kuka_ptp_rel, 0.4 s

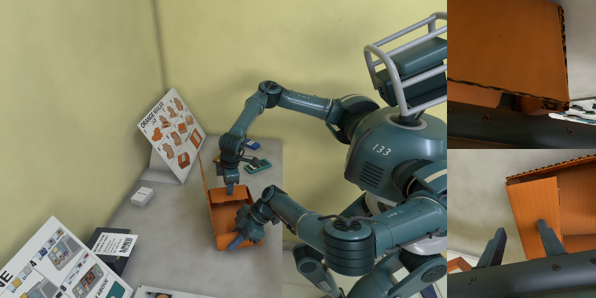R joints 104 22 -109 84 -83 88 -124, 512 -135 87, 3 -23 -97, -6 97 -23, 50. L joints 96 22 -115 106 -132 69 -78, 528 67 24, 62 4 -79, -7 100 -1, 15. Torso joints 325. Base. Camera 599 656 742, -8 -84 -53, -99 10 -2

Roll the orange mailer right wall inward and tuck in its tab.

R: PTP_REL {A1 -2.92, A2 10.35, A3 2.09, A4 9.57, A5 -6.26, A6 -14.30, A7 1.60}
R: GRIP(50.1)
